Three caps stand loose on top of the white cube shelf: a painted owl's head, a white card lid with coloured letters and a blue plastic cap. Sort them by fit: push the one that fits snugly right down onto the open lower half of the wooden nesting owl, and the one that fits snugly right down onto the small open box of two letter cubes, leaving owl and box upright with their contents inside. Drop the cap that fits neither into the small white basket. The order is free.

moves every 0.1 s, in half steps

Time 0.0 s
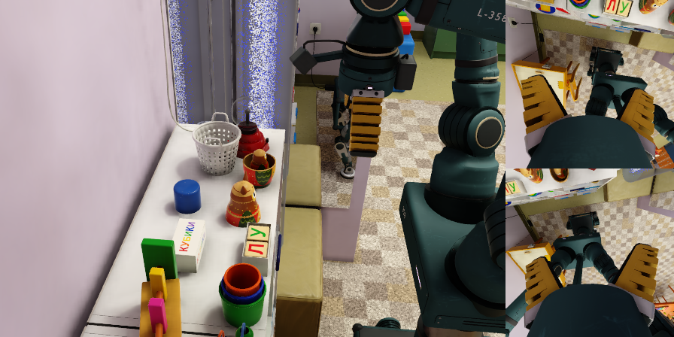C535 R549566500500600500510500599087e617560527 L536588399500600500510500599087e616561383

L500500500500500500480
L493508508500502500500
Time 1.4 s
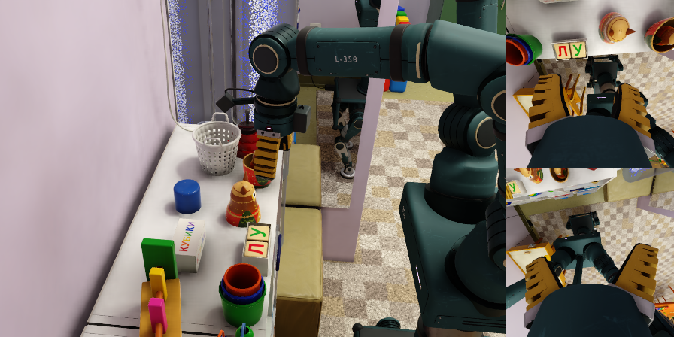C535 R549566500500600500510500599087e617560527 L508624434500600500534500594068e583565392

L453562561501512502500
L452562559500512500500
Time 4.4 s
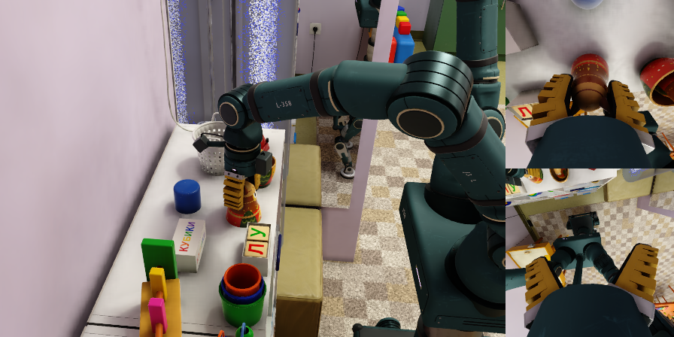C535 R549566500500600500510500599087e617560527 L496656451500600499544501590047e559577404

L500484500
L500460504
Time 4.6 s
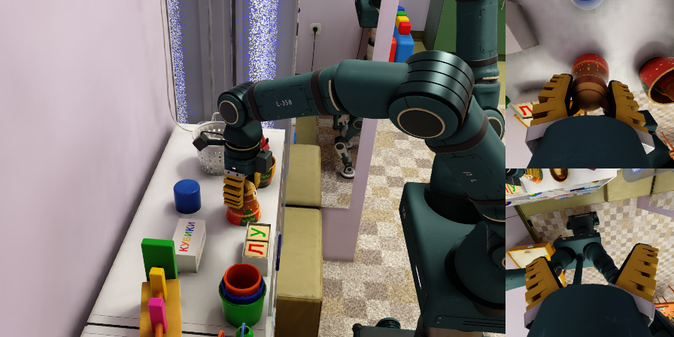C535 R549566500500600500510500599087e617560527 L496654451500600500544500590047e560577404

L503434514
L509420527
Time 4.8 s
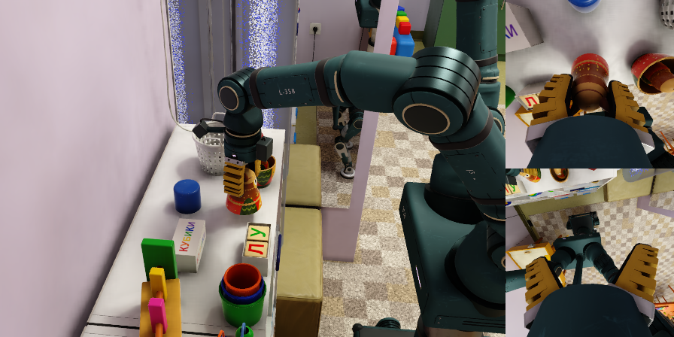C535 R549566500500600500510500599087e617560527 L496649452500600500544500590046e561576404

L511410539
L513416547
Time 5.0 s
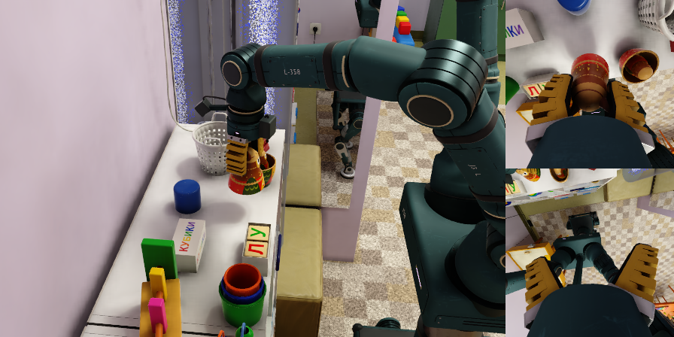C535 R549566500500600500510500599087e617560527 L498636457500600500544500590046e563574406

L516432561
L520454573
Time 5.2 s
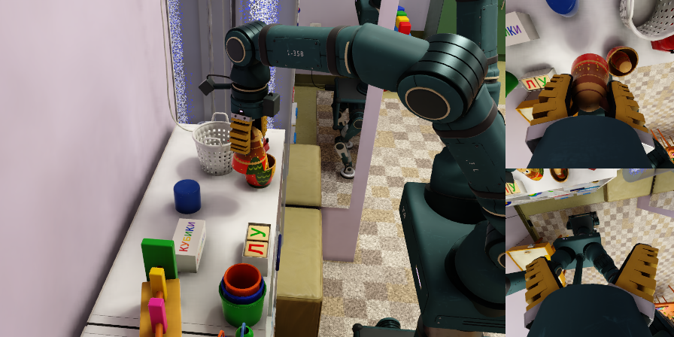C535 R549566500500600500510500599087e617560527 L499631462500600500544500590046e564573409

L522484581
L524508580
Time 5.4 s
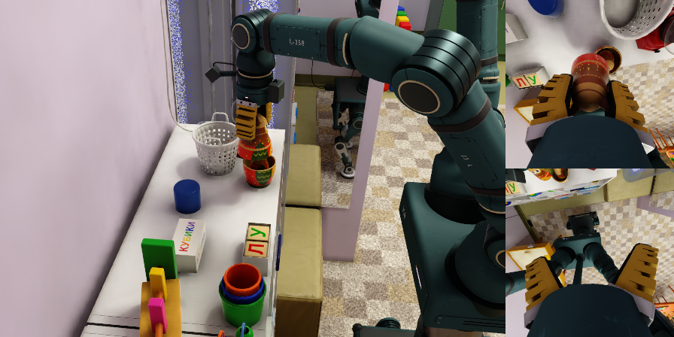C535 R549566500500600500510500599087e617560527 L502629473500600500544500590046e564574414

L520518564
L512514545
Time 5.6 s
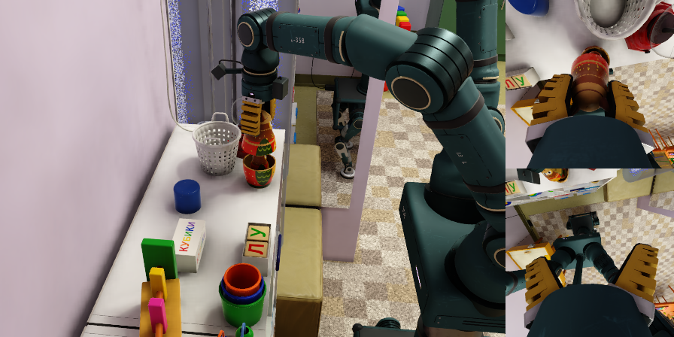C535 R549566500500600500510500599087e617560527 L504631479500600499544501590046e563574418

L504508521500500500500
L501502506
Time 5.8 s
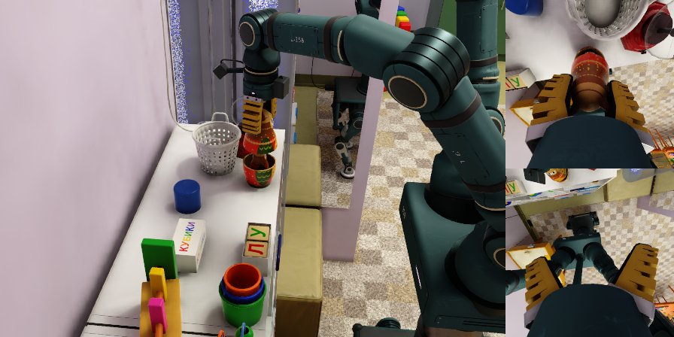C535 R549566500500600500510500599087e617560527 L504631481500600499544501590046e562575420

hold
hold
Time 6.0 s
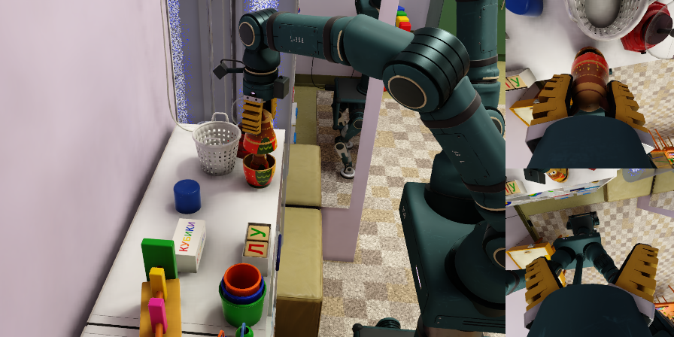C535 R549566500500600500510500599087e617560527 L504631481500600499544501590046e562575420

L499518498
L499536498
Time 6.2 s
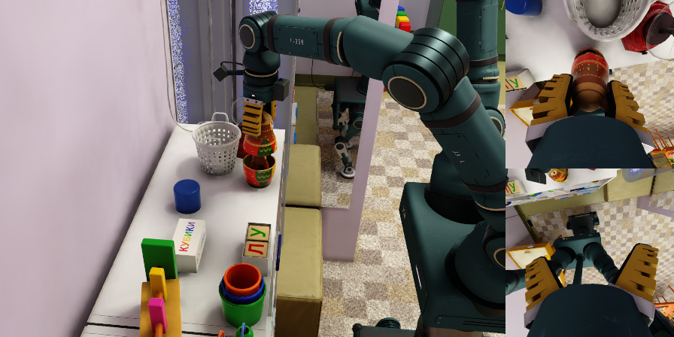C535 R549566500500600500510500599087e617560527 L504634480500600499544501590046e562575420

L499544498
L500542500e488508495
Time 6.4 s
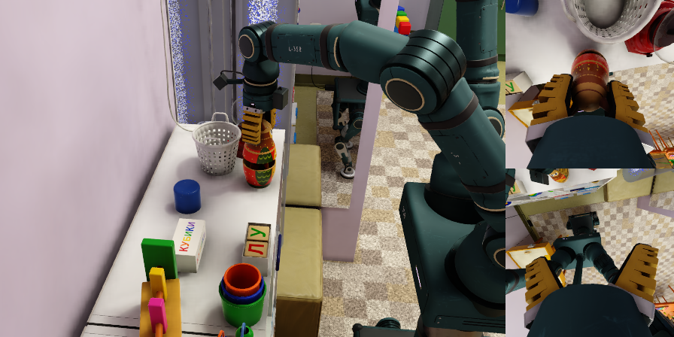C535 R549566500500600500510500599087e617560527 L504638480500600499544501590046e561576419

L502534499e488508495
L500524500
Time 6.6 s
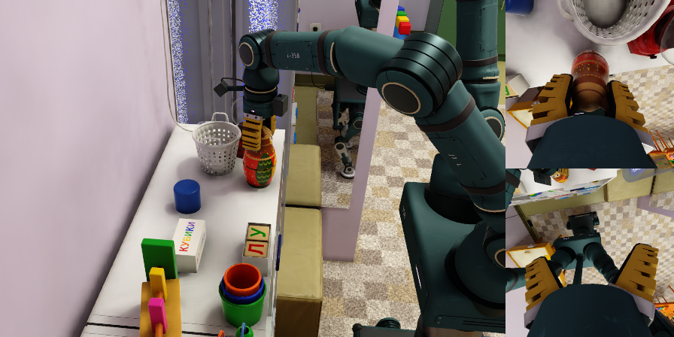C535 R549566500500600500510500599087e617560527 L504642480500600499544501590046e560577419

L500520500
L500524500
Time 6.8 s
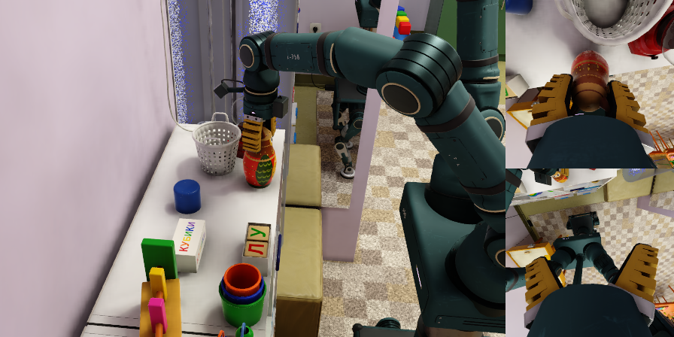C535 R549566500500600500510500599087e617560527 L505642480500600499544501590047e559577419

L500530500
L499536498
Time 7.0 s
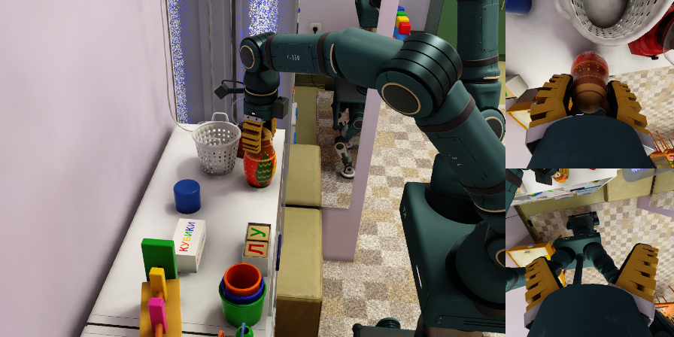C535 R550566500500600500510500599087e617560527 L505643481500600499544501590048e559577419

L499536498
hold
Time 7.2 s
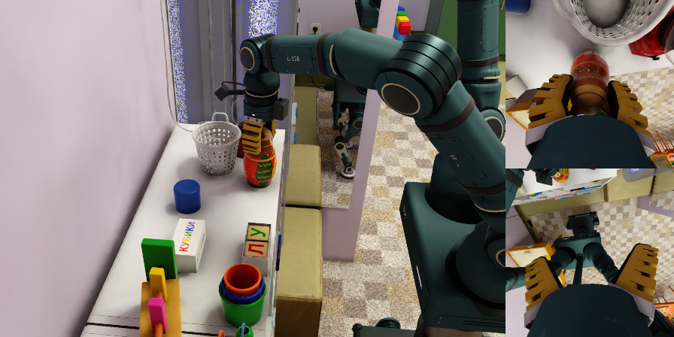C535 R550566500500600500510500599087e617560527 L505644481500600499544501590048e559577419

hold
hold
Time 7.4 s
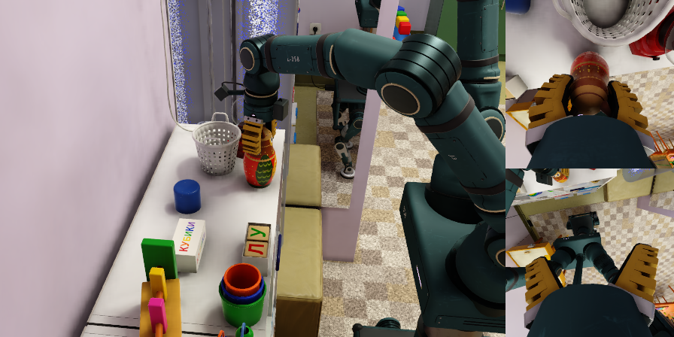C535 R550566500500600500510500599087e617560527 L505644481500600499544501590048e559577419

L499512498500500500500
L499496498
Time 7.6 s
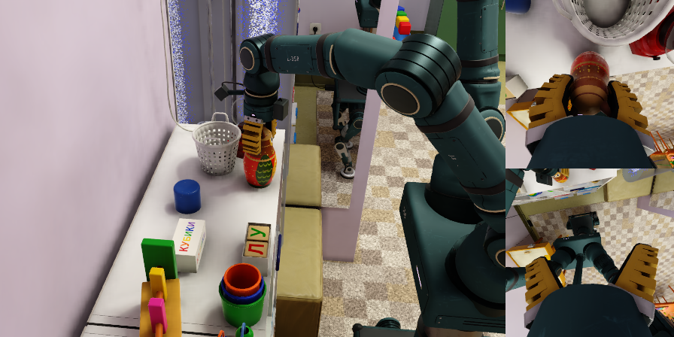C535 R549566500500600500510500599087e617560527 L505644480500600499544501590048e559577419

L497480499
L498470501
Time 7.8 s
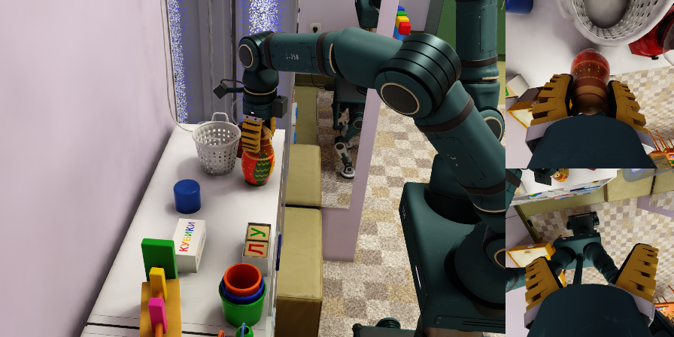C535 R549566500500600500510500599087e617560527 L504641480500600499544501590047e560577419

L502476499
L502490499
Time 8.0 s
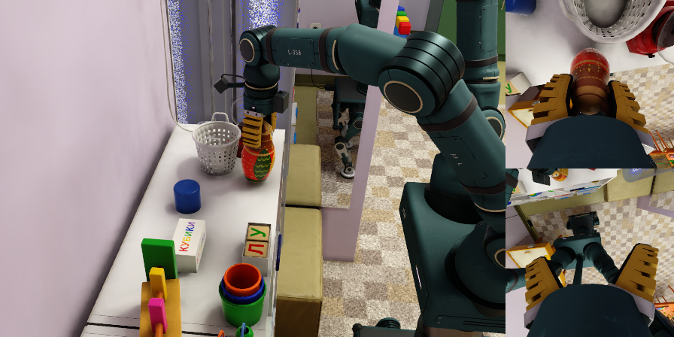C535 R549566500500600500510500599087e617560527 L505639480500600499544501590047e560576419

hold
L498500501
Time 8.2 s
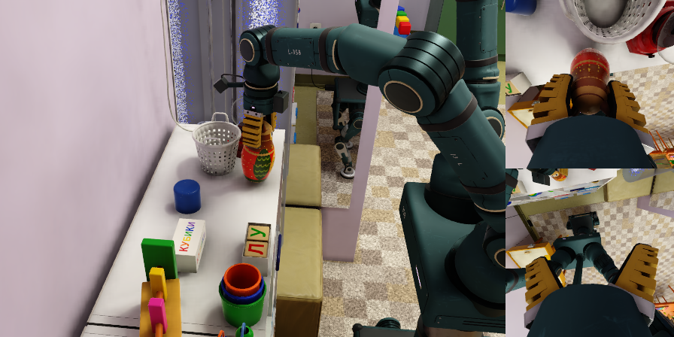C535 R549566500500600500510500599087e617560527 L504639480500600499544501590047e560576419

hold
hold
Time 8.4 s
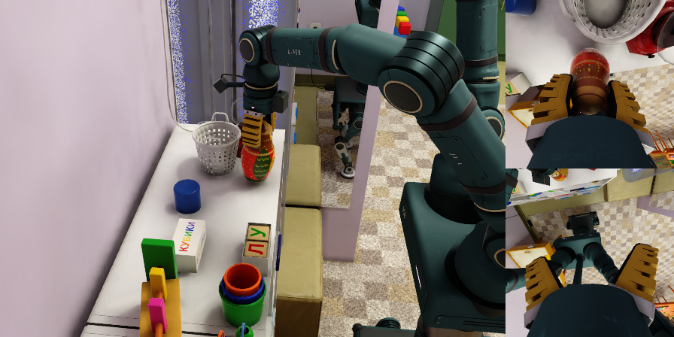C535 R549566500500600500510500599087e617560527 L504639480500600499544501590047e560576419

hold
hold
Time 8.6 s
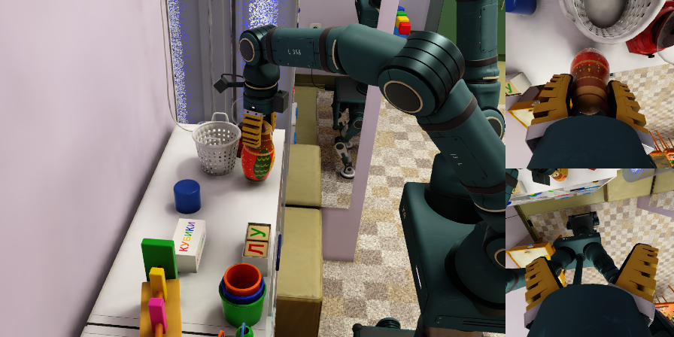C535 R549566500500600500510500599087e617560527 L504639480500600499544501590047e560576419

L500508500
L500516500
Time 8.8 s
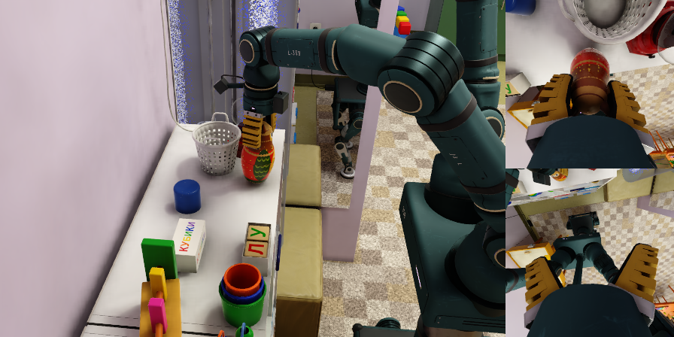C535 R549566500500600500510500599087e617560527 L504640480500600499544501590047e560576419

L500520500
L500518500
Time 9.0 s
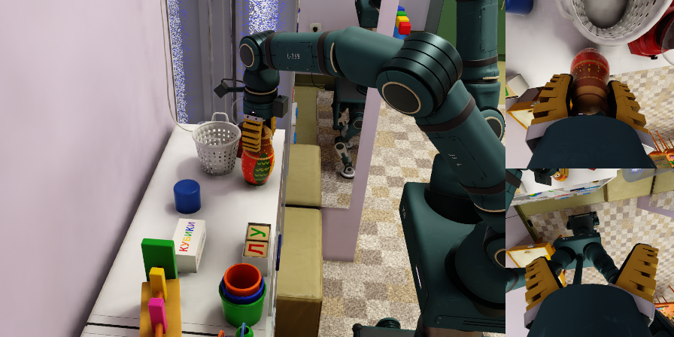C535 R549566500500600500510500599087e617560527 L504642480500600499544501590047e560577419

L500512500
hold
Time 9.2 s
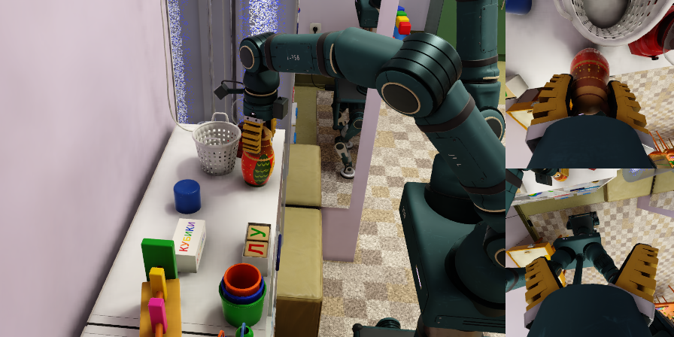C535 R549566500500600500510500599087e617560527 L504643481500600499544501590047e560577419

hold
hold
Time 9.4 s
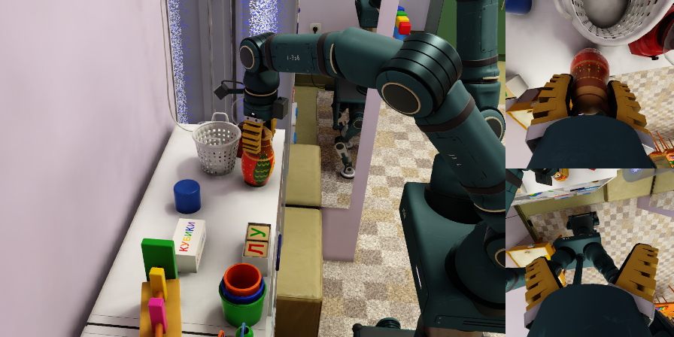C535 R549566500500600500510500599087e617560527 L504643481500600499544501590047e560577419

L499506498500500500521
hold
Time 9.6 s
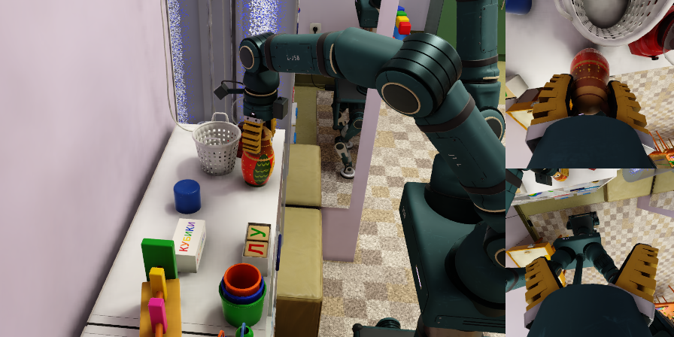C535 R549566500500600500510500599087e617560527 L504643481500600499544501590047e560577419

hold
hold
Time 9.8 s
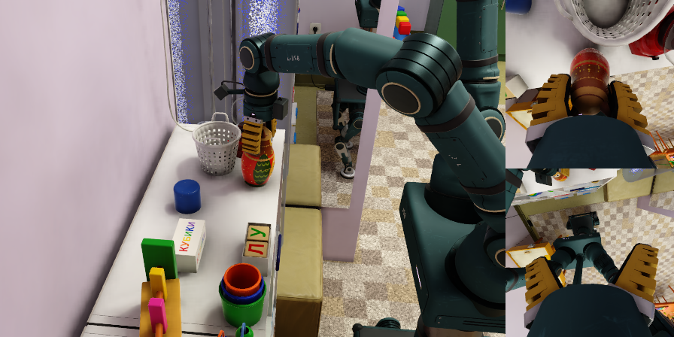C535 R549566500500600500510500599087e617560527 L504643480500600499544501590061e560577419

hold
hold
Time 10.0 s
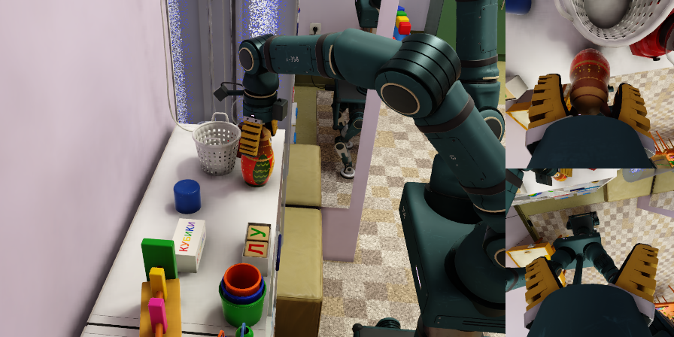C535 R549566500500600500510500599087e617560527 L504644480500600499544501590069e559577419

hold
hold
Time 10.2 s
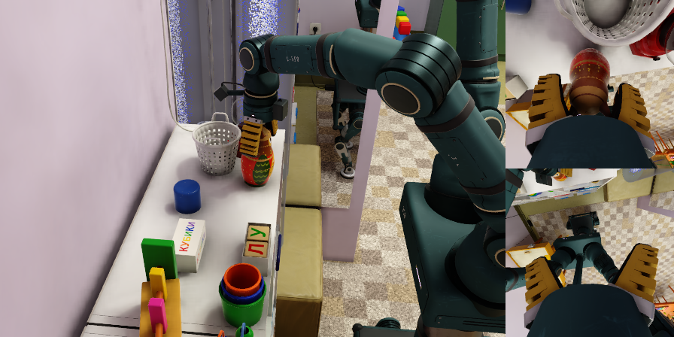C535 R549566500500600500510500599087e617560527 L504644480500600499544501590069e559577419

hold
L500474500
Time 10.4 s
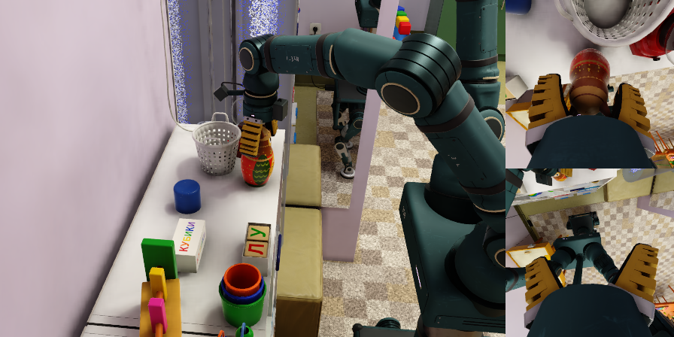C535 R549566500500600500510500599087e617560527 L504643480500600499544501590069e559577419

L497448499500498500500
L482428491500492500500
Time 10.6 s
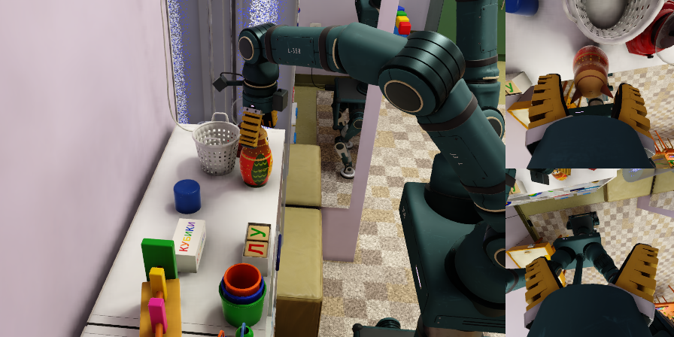C535 R549566500500600500510500599087e617560527 L504636480500600499543501590069e561576419

L464428478500482500500
L445450468499474503500
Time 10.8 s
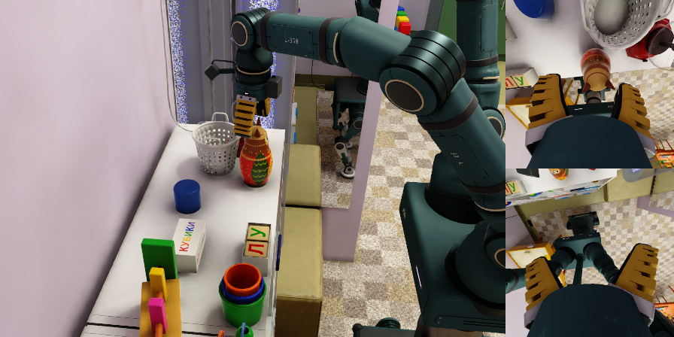C535 R549566500500600500510500599087e617560527 L501630478500600499538501593069e561576419

L432478461500468504500
L428496457500464504500
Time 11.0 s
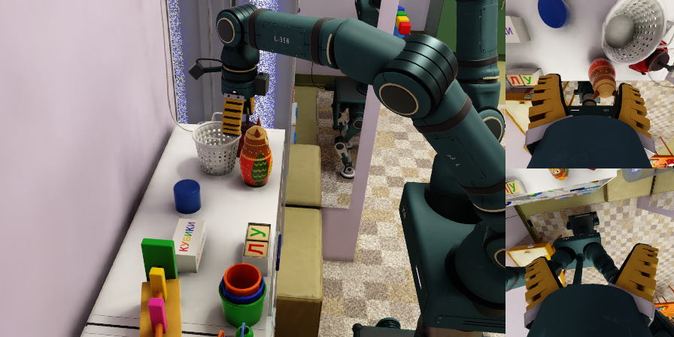C535 R549566500500600500510500599087e617560527 L492627473498600499524501597069e559578420

L425500456501462502500
L425508456501462502500
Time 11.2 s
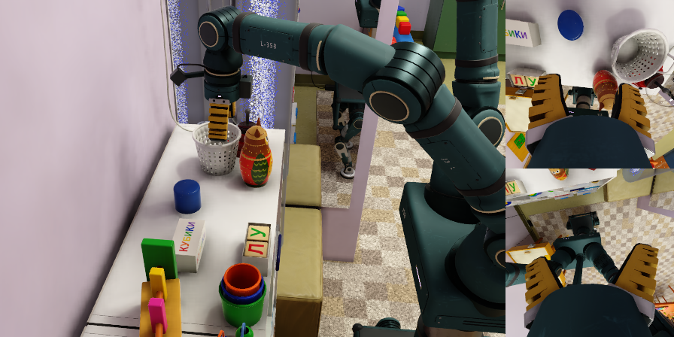C535 R549566500500600500510500599087e617560527 L486627469498600499513501599069e555581421

L431520459500462504500
L439536466500462504500
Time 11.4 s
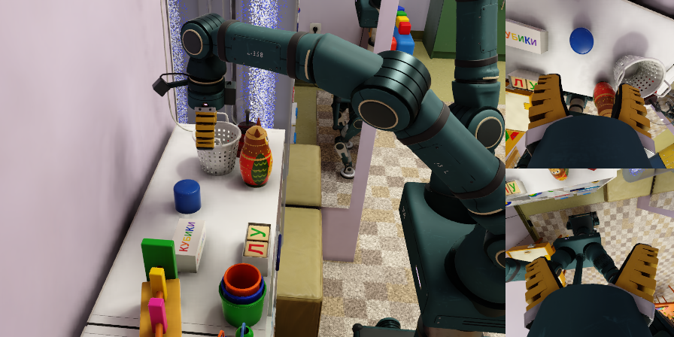C535 R549566500500600500510500599087e617560527 L476630464496600499496501600069e552584422

L448548471500462504500
L457562475500462504500
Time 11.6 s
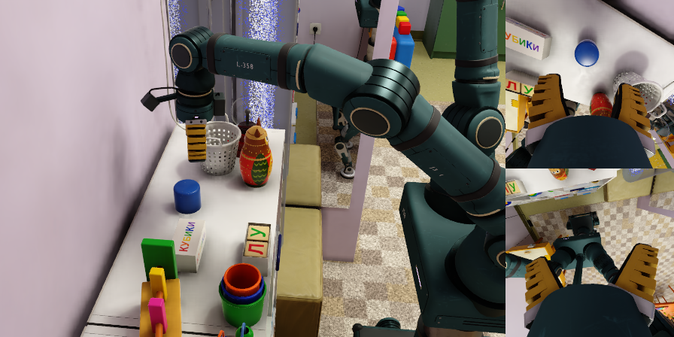C535 R549566500500600500510500599087e617560527 L471636461495600498481501598069e549588422

L467570481500464504500
L479562486499472503500
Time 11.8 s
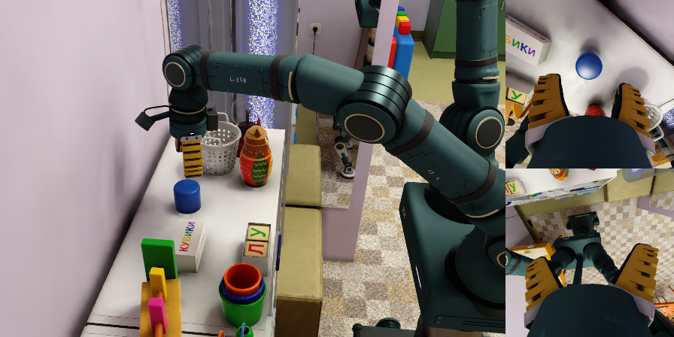C535 R549566500500600500510500599087e617560527 L468643459494600498469501595069e547591423

L486544491499480503500
L494524497501488502500
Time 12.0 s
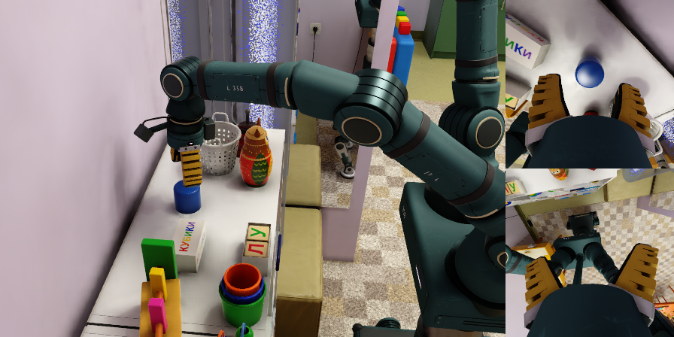C535 R549566500500600500510500599087e617560527 L467647459494600497464501593069e545592423

hold
hold
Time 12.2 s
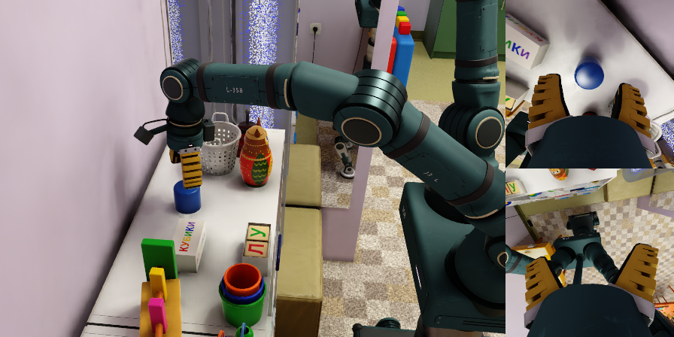C535 R549566500500600500510500599087e617560527 L467648459494600498462500592069e545592423

hold
hold
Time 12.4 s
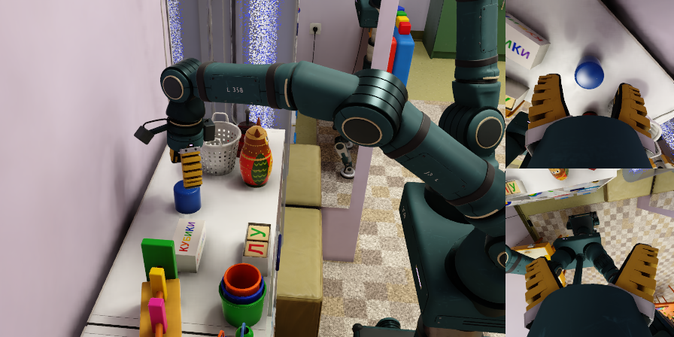C535 R549566500500600500510500599087e617560527 L467648459494600498462500593069e545592423

L500518500
L500536500
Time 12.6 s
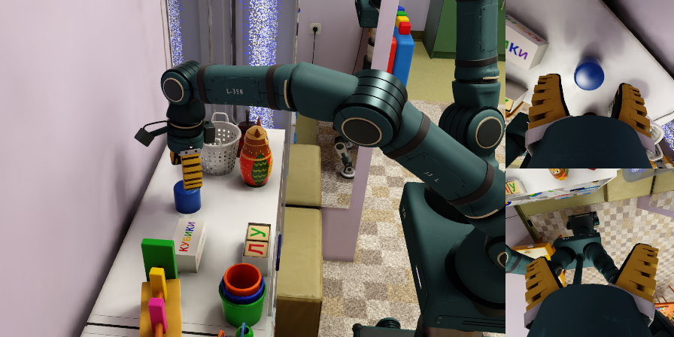C535 R549566500500600500510500599087e617560527 L467650459494600498462500593069e545592422

L499548498
L499548498
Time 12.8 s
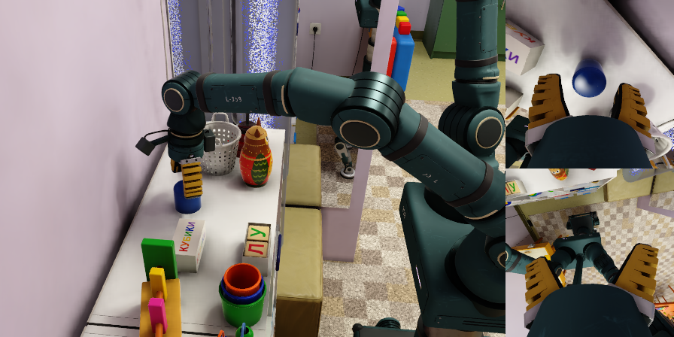C535 R549566500500600500510500599087e617560527 L467655458494600498462500593069e545593422

L499546498e489514492
L499536498
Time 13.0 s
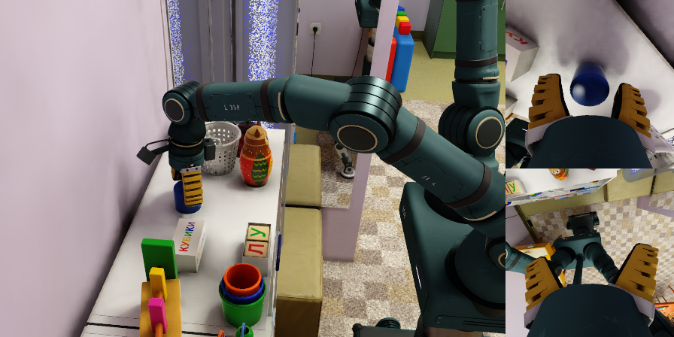C535 R549566500500600500510500599087e617560527 L466660458494600498462500593069e544595422

L500520500
hold
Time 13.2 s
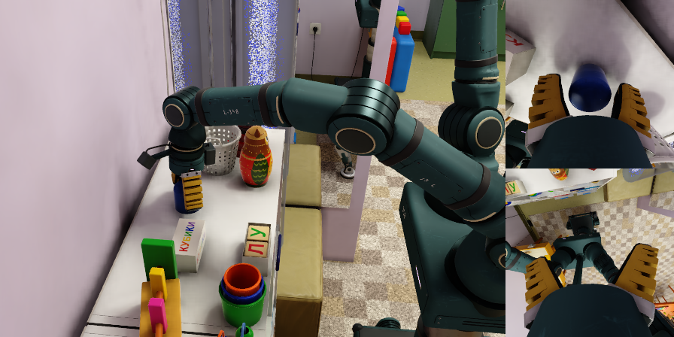C535 R549566500500600500510500599087e617560527 L466661458494600498462500593069e543595421

hold
hold
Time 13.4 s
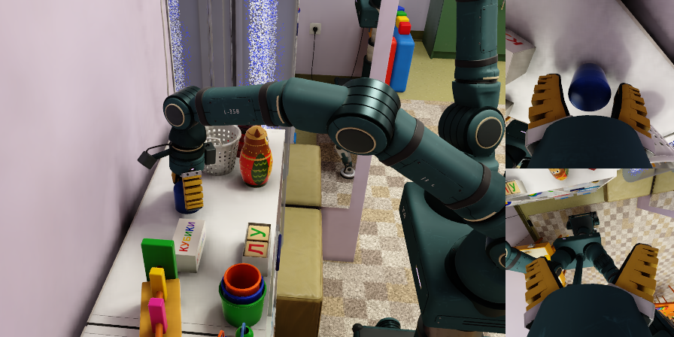C535 R549566500500600500510500599087e617560527 L467661458494600498462500593069e543595421

L499500498500500500479
hold
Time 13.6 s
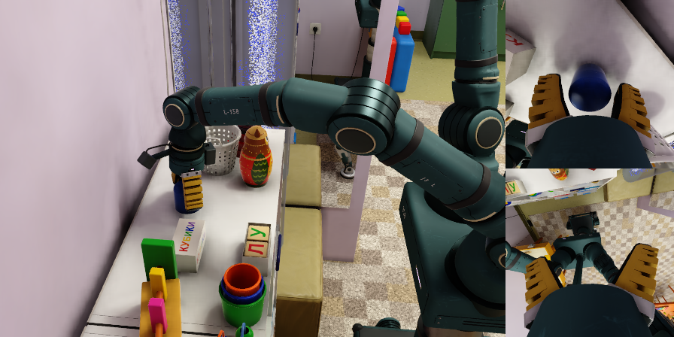C535 R549566500500600500510500599087e617560527 L466661458494600498462500593069e543595421

hold
hold
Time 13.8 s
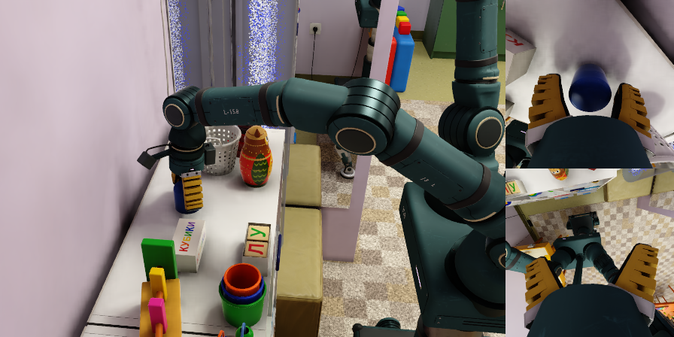C535 R549566500500600500510500599087e617560527 L466661458494600498462500593065e543595421

hold
hold
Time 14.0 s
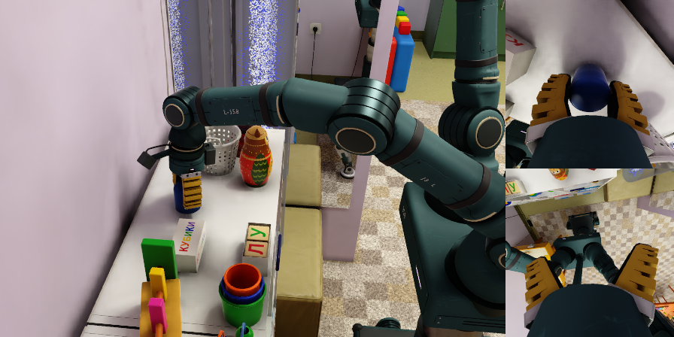C535 R549566500500600500510500599087e617560527 L466661458494600498462500593051e543595421

hold
hold
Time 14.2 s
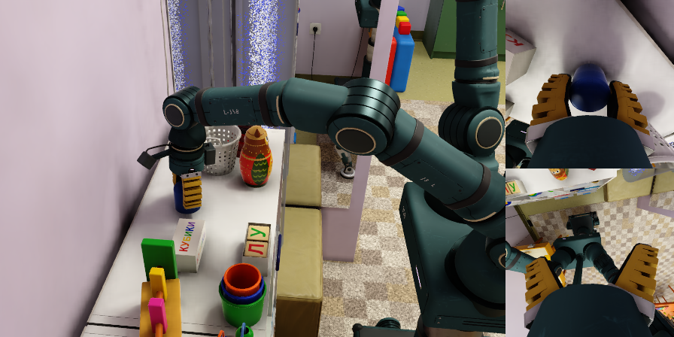C535 R549566500500600500510500599087e617560527 L466661458494600498462500593051e543595421

L501478502500500500494
L502452504
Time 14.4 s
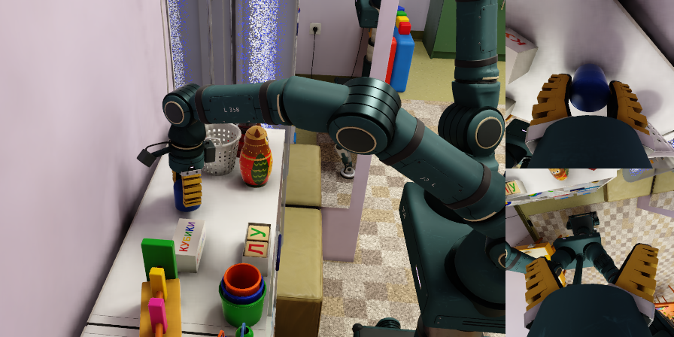C535 R549566500500600500510500599087e617560527 L466658458494600498462500593050e543595421

L502424508500494500500
L505410513500488500500
